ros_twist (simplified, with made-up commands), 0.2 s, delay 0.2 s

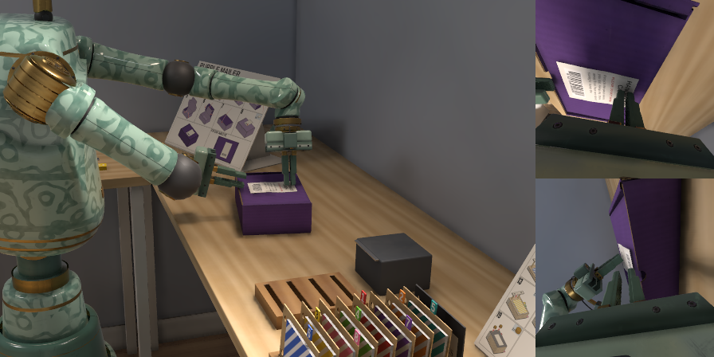R 477 51 98, 96 -11 -25, -25 3 -97, 13. L 600 43 90, -4 -35 -94, 99 -12 0, 5. Base. Camera 161 -1581 647, 22 92 -31, 97 -23 1

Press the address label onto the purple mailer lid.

right_twist: {linear: {x: 0.006, y: 0.000, z: -0.090}, angular: {x: 0.00, y: 0.00, z: 0.00}}
right_gripper: {position: 0.013}
left_twist: {linear: {x: -0.102, y: 0.008, z: 0.000}, angular: {x: 0.00, y: 0.00, z: 0.00}}
left_gripper: {position: 0.007}
cmd_vel: {linear: {x: 0.000, y: 0.000}, angular: {z: 0.00}}
